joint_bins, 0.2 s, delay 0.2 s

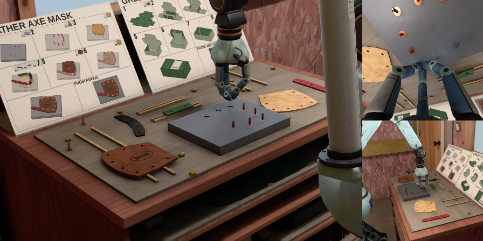R joints 2 27 116 0 28 -38, 416 -20 70, 0 0 -100, 82 58 0, 0, tips 0 -7 146, 7 4 146, -8 5 146. Torso joints 260. Base. Camera -636 973 630, 72 -57 -40, -63 -77 -4

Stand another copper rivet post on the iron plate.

128 133 128 128 124 128 0 128 128 128 128 128 128 128 128 128 128 128 128 128
